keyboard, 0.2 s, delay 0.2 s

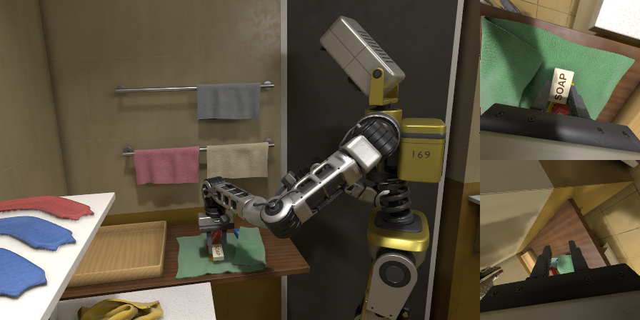R 142 476 1301, -68 71 19, 68 70 -20, 34. L -90 527 1013, 0 100 0, -98 0 -18, 33. Base. Camera 571, -1 23 97, 100 3 0

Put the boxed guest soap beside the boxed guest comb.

L> a2 w2 k2 e1 x5
